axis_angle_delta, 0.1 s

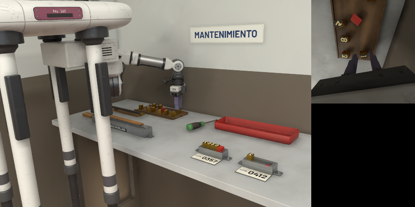R 739 98 48, -1 0 -100, 92 39 -1, 34. Base. Camera -375 -974 476, 64 72 -25, 74 -67 -5

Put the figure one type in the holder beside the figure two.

position: 0.0 0.0 -1.1
